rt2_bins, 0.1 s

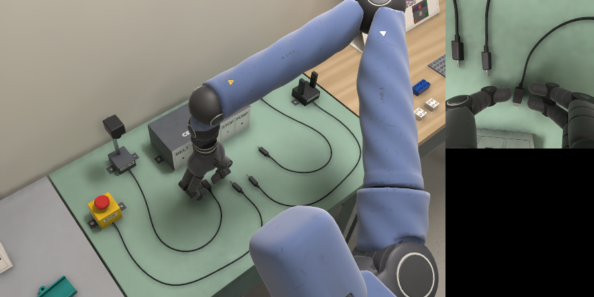R 599 -176 16, 0 0 -100, -5 100 0, 28, tips 0 -26 159, 15 25 160, -15 25 160. Base. Camera -29 246 1147, 49 -37 -79, -61 -79 -1

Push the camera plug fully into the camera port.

0 129 128 126 128 128 128 208 128 128 128 128 128 128 128 128 128 128 128 128
